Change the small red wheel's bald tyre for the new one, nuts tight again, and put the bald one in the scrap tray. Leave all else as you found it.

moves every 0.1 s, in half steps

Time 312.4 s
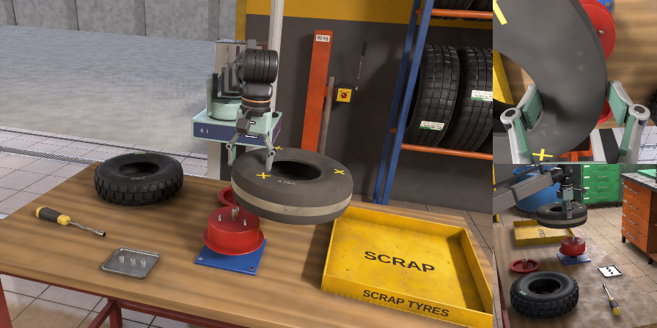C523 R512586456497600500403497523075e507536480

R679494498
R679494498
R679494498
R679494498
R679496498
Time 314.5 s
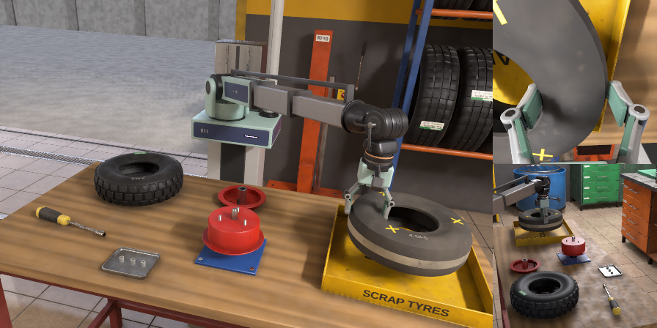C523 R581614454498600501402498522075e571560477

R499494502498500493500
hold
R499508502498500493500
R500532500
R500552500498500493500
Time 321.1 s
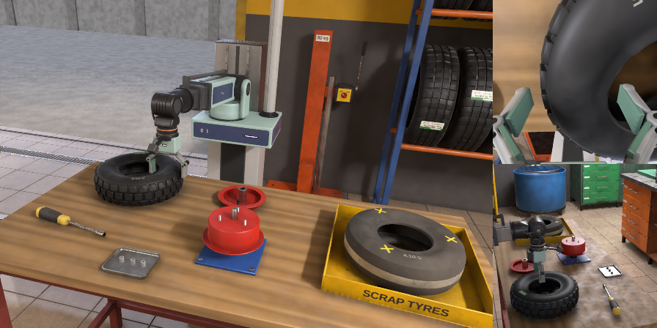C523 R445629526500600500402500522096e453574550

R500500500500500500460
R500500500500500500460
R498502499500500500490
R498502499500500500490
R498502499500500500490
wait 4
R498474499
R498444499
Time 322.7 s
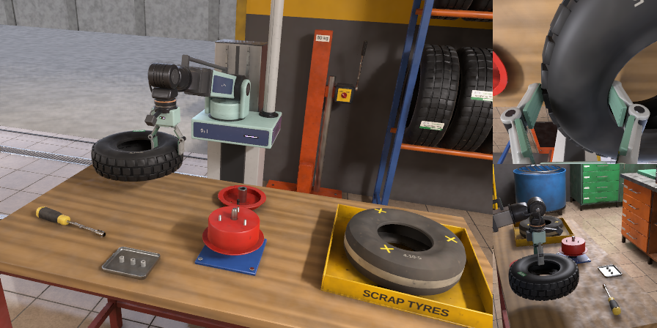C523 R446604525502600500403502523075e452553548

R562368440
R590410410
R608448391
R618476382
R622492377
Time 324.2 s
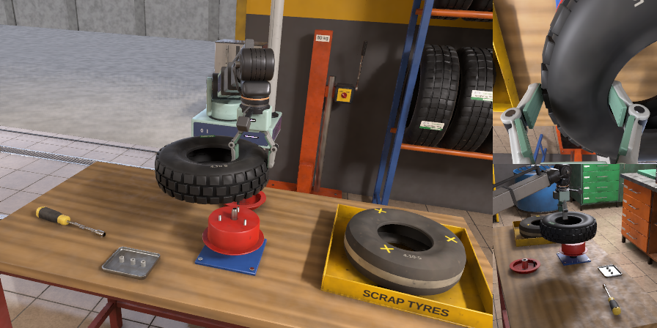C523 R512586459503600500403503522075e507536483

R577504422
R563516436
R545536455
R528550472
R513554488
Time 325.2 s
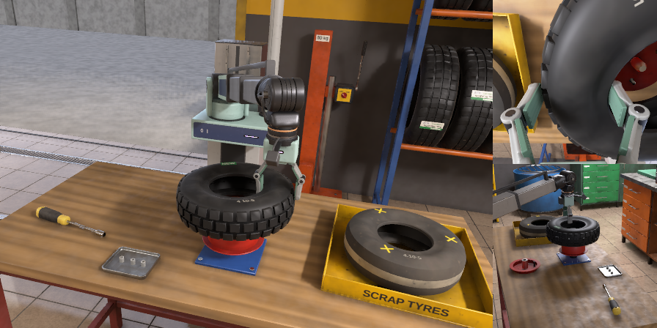C523 R525599445503600499403503522075e519546470

R499494502503500510500
hold
R499494502502500511500
hold
hold
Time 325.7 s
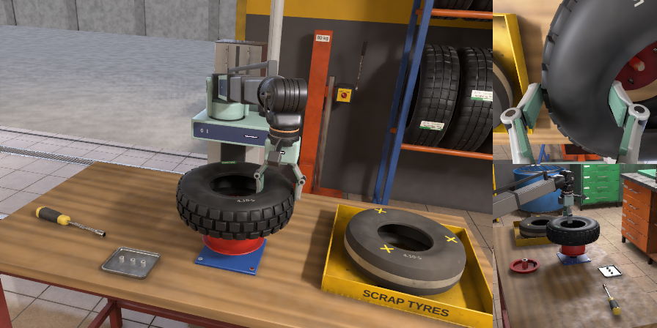C523 R525599445501600500403501522075e520547470

hold
R500510500
R500526500502500507500
R500540500
R499544502
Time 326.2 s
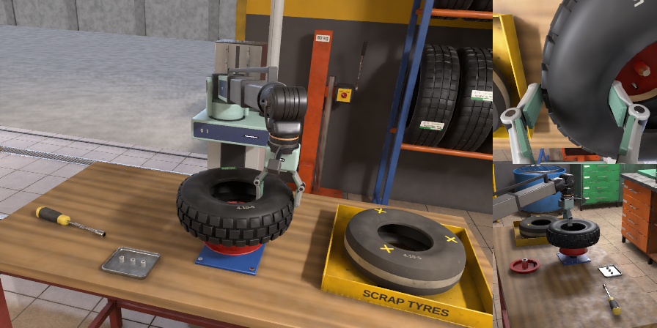C523 R525604445500600500402500522075e520550470

R497544501
R497546501
R497548501
R499546502
R499538502
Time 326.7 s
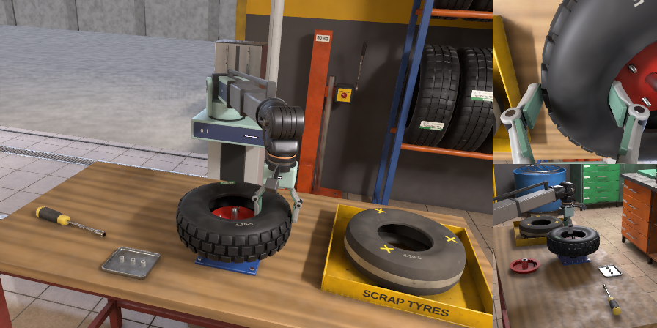C523 R525614445500600500403500522075e520560470

R499530502
R499516502
hold
hold
hold
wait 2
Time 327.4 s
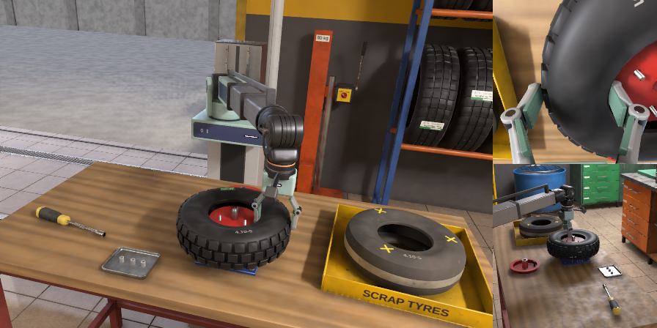C523 R525618445500600500403500522075e520564470

R500500500500500500521
hold
hold
hold
hold
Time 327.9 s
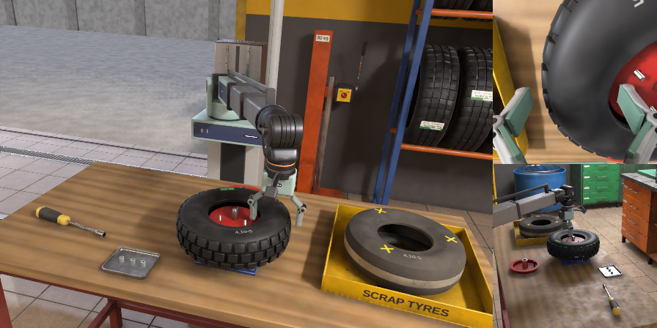C523 R525618445500600500402500522096e520564470

hold
R500484500
R500452500
R500424500
R500410500
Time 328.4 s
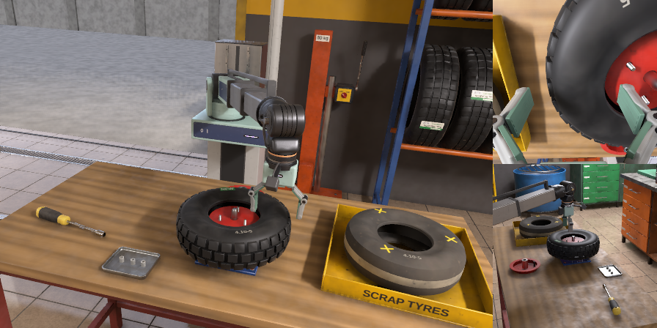C523 R525613445500600500403500522096e520559470

R500424500
R500454500
hold
hold
R500498500
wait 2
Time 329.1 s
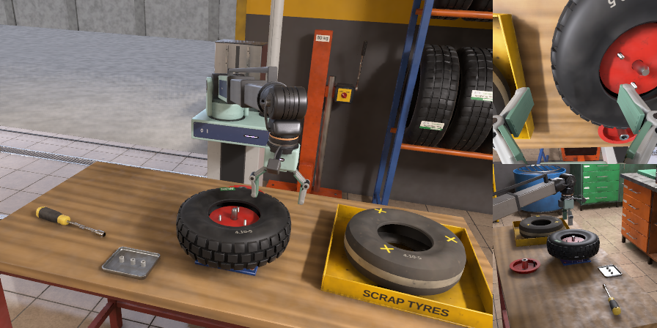C523 R525603445500600500403500522096e520550470

hold
R490500537500504500500
R479500578500508500500
R466500622500512500500
R458498649500514500460
R455500663500516500460
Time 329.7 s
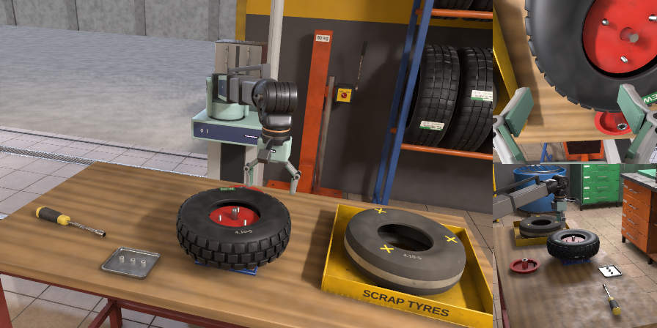C523 R521603461500600500404500527096e516551485

R454500671500518500460
R454502671500518500460
R454502671500516500476
R453502666502516501500
R456506661502516501500
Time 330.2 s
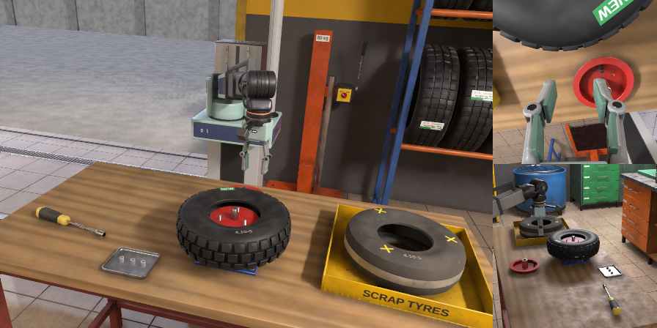C523 R512603495500600499408500538045e507552520

R462526639502518501500
R468548616500518500500
R478568579500518500500
R487578551500516500500
R493574525502514501500
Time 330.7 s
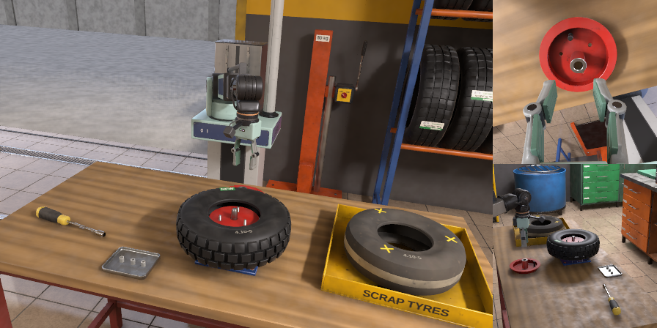C523 R506611517500600500413500549045e502560542

R498562510502512501500
R499540502
hold
hold
hold
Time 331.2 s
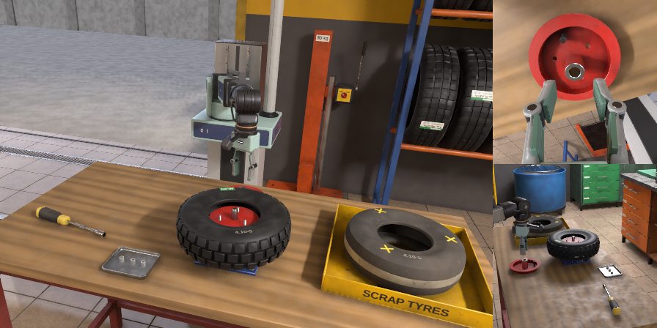C523 R505621519500600500416500554045e501567543

hold
R500532500
R500562500
R500584500
R499582502
R499568502
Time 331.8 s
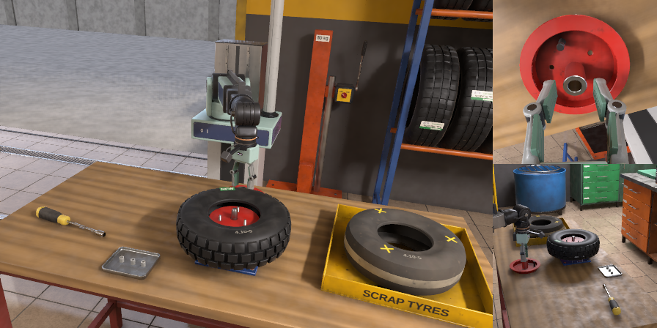C523 R505632519500600501416499554045e501576543

R500554500
R500532500
R500516500
hold
hold
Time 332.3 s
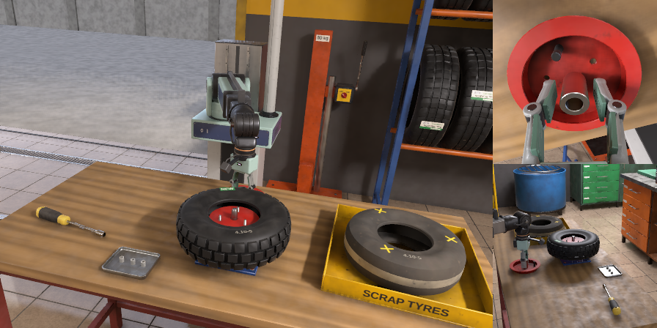C523 R505639519500600500416500554045e501582543

R500500500500500500460
R500500500500500500460
R500500500500500500460
R500500500500500500467
hold
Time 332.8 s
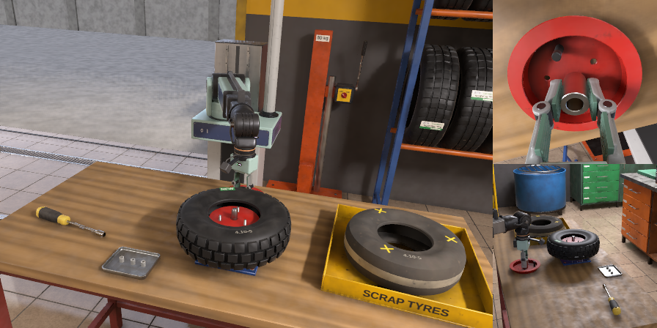C523 R505639519500600500416500554029e501582543

hold
R500470500
R500438500
R500396500
R500368500
R500356500
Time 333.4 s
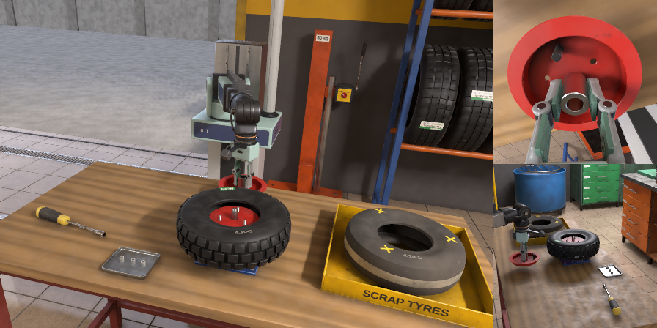C523 R505626519500600500416500554029e501571543

R501358498
R499370491
R499388476
R497416452
R495444423
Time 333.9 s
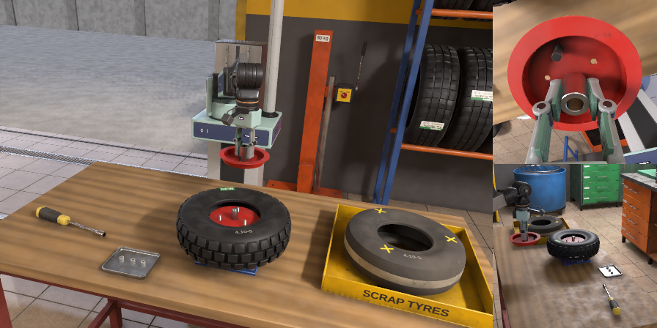C523 R505601515500600500416500554029e501550539

R493470396
R490486374
R489494355
R491496340498498499500
R489498333
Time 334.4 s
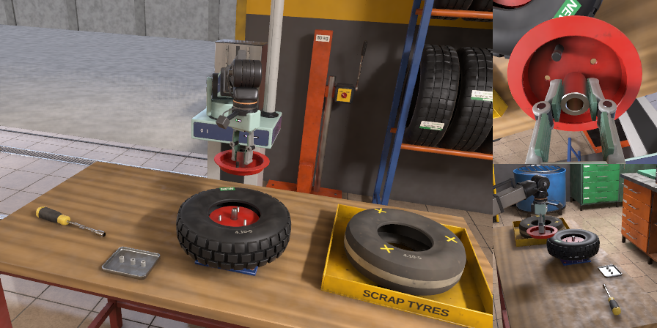C523 R503597494500600501416499554029e500546514

R489498333
R490498348
R491498366
R493502390
R493506412
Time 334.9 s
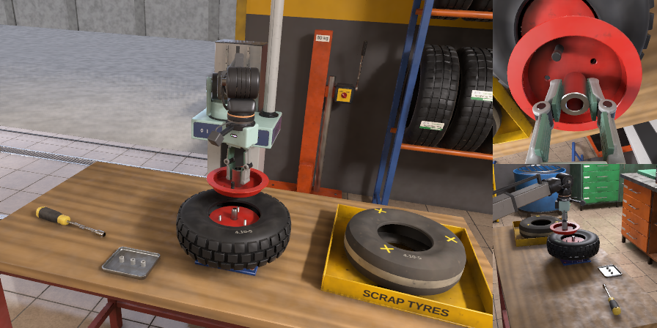C523 R501597461500600500415500553029e499546485

R495522436
R497536456
R499544474
R499544487
R500538496
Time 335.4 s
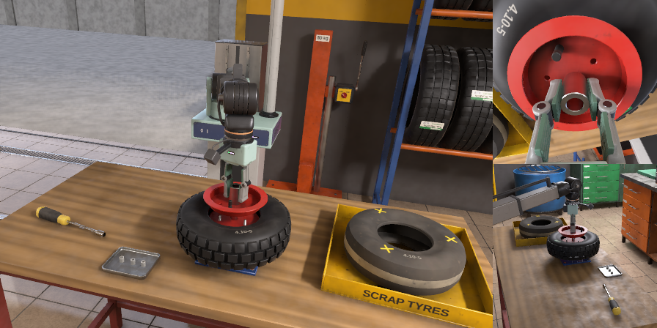C523 R501603451500600500415500553029e499551476

R500534500
R500532500
R499532502
R499530502
R500526500
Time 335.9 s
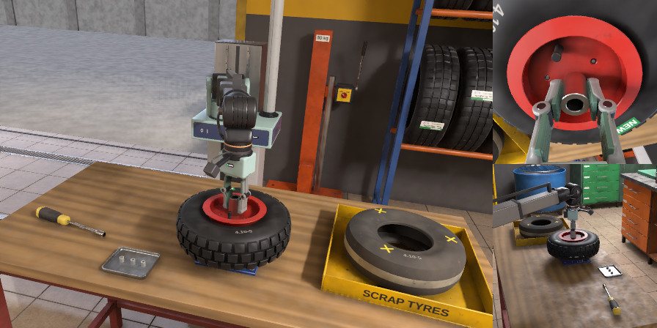C523 R500611451500600500415500553029e498558476

R500518500
hold
hold
hold
R500502500500500500515
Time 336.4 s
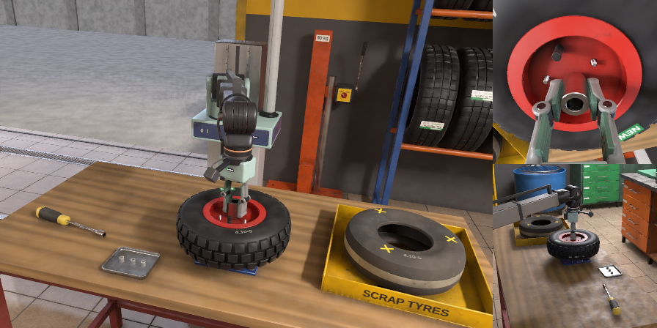C523 R500614451500600500415500553029e499560476

hold
hold
hold
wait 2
R500484500
R500458500
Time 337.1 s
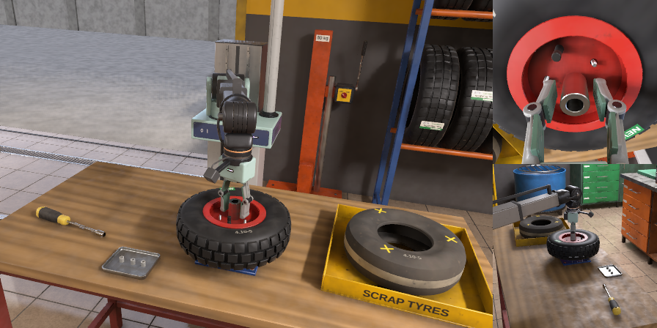C523 R500614451500600500415500553044e499560476

R498434499500490500500
R493426497500472500500
R481434493500452500500
R465450486500438500500
R446468479500430500500
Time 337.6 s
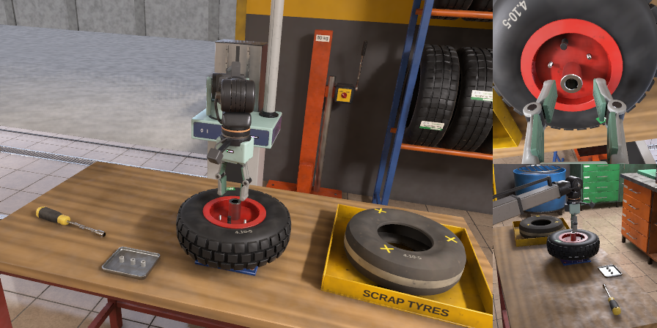C523 R498601450500600500406500535044e497549475

R430482475500426500500
R412494468500424500474
R391498460500424500500
R372502453500424500500
R359506448500424500500
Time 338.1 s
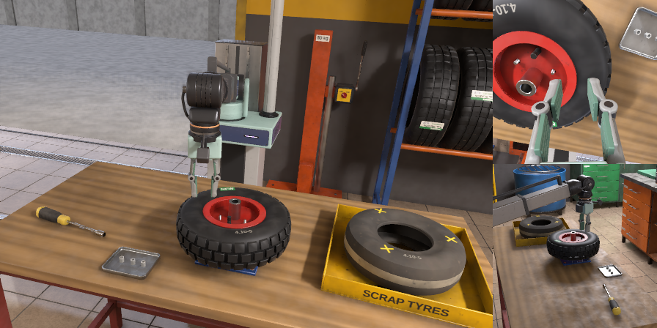C523 R480599443500600500401500483020e480547468

R355520447500424500500
R361542449500424500500
R378570455499424502500
R406594466499424502500
R436608478499424502500
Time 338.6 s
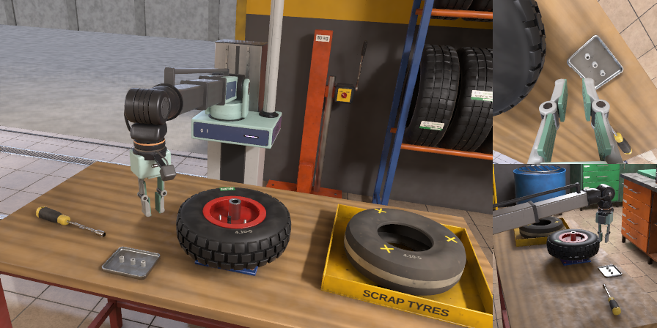C523 R453608434500600500423500436018e457555458

R465608486500424500500
R481602493500424500500
R493590497500424500500
R498574499499434502500
R500560500499452502500
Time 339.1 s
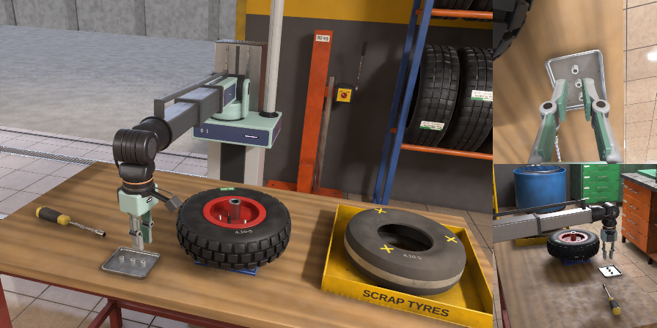C523 R449628432500600500466500406018e453572457

R500542500500472500500
R500524500500486500500
hold
hold
hold
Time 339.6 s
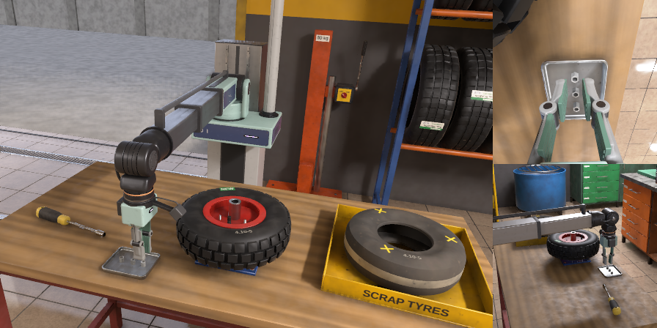C523 R449634432500600500478500402018e453577457

R500514500
R500526500500498500500
R500534500
R500530500
R500522500
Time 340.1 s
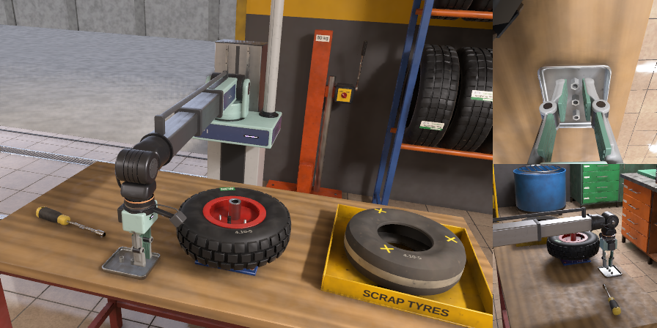C523 R449638432500600500479500402018e453581457

R500516500
hold
hold
hold
hold
R500500500500500500482
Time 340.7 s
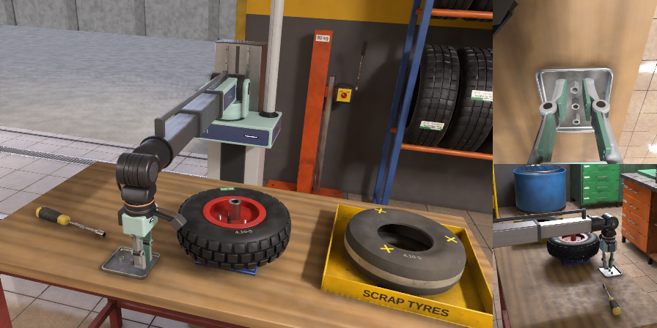C523 R449640432500600500479500402018e453583457

hold
hold
hold
R500480500500498500500
R500442500500492500500
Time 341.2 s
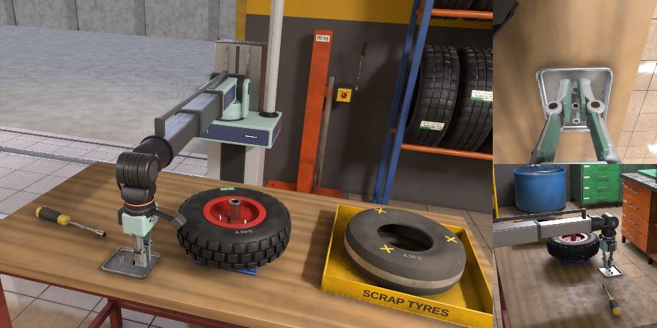C523 R449639432500600500479500402009e453582457

R500398500500478500500
R504362501500462500500
R517344506500448500500
R539340515500442500500
R573358528500440500500
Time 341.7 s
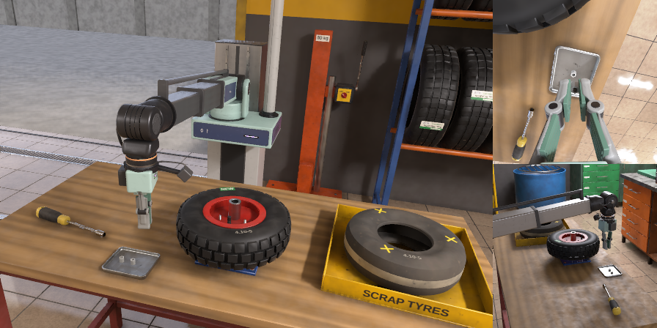C523 R451614433500600500504500400009e455560458

R608390541500438500500
R633430551500438500500
R646464556500438500500
R636484552501438498500
R620496546501438498500
